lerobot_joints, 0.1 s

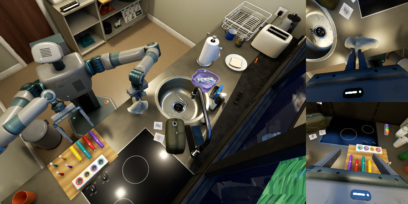R joints 113 29 -71 131 -103 100 -91, 537 -58 1123, 73 16 -67, 21 -98 0, 128. L joints 124 58 -94 109 116 -108 60, 491 344 1067, -1 1 -100, 9 -100 -1, 10. Torso joints 556. Base. Camera 995 92 2065, -38 29 -88, 54 84 4
{"right_j1.pos": 113.3, "right_j2.pos": 28.7, "right_j3.pos": -71.1, "right_j4.pos": 131.2, "right_j5.pos": -103.3, "right_j6.pos": 99.7, "right_j7.pos": -91.5, "right_grip.pos": 100, "left_j1.pos": 124.2, "left_j2.pos": 58.2, "left_j3.pos": -93.8, "left_j4.pos": 109.4, "left_j5.pos": 116.0, "left_j6.pos": -107.8, "left_j7.pos": 60.0, "left_grip.pos": 8, "t1.pos": 555.9, "forward.pos": 0.0, "left.pos": 0.0, "turn_left.pos": 0.0}

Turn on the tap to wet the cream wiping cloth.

{"right_j1.pos": 113.3, "right_j2.pos": 28.2, "right_j3.pos": -71.3, "right_j4.pos": 130.9, "right_j5.pos": -103.4, "right_j6.pos": 99.8, "right_j7.pos": -91.4, "right_grip.pos": 100, "left_j1.pos": 124.0, "left_j2.pos": 58.6, "left_j3.pos": -93.8, "left_j4.pos": 109.2, "left_j5.pos": 115.9, "left_j6.pos": -107.7, "left_j7.pos": 59.1, "left_grip.pos": 5, "t1.pos": 555.9, "forward.pos": -5.3, "left.pos": -20.9, "turn_left.pos": -1.6}
